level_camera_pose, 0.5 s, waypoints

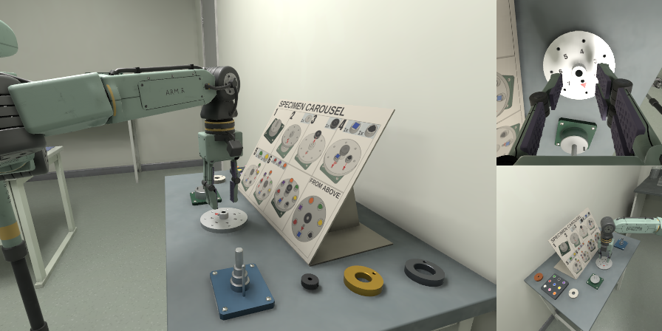R -61 244 591, 0 100 0, -88 0 -47, 42. Base. Camera 308, 0 28 96, 100 1 0
R485561398500600500412500453042 B500500500

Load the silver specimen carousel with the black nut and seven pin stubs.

R485569398500600500411500454002
